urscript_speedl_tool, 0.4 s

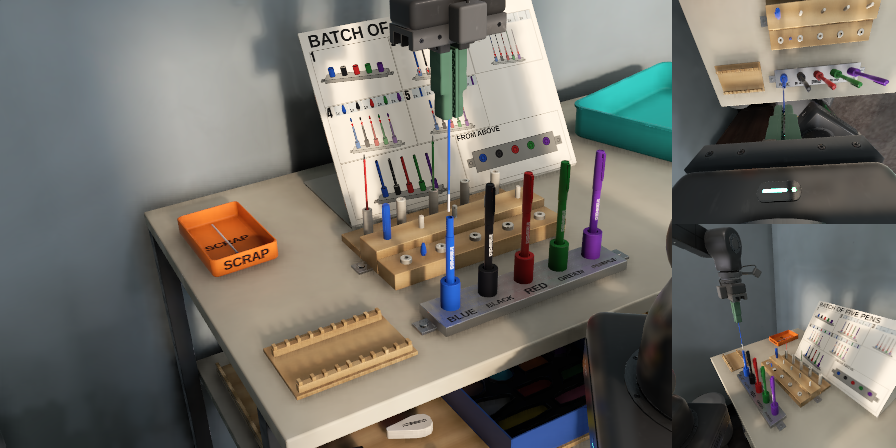R 100 281 778, 0 100 0, 90 0 44, 3. Camera 550, -3 47 88, 100 7 0

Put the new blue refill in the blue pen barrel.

speedl(in_tool([0.000, 0.004, 0.019, 0.00, 0.00, 0.00]), a=5)
rq_move(255)
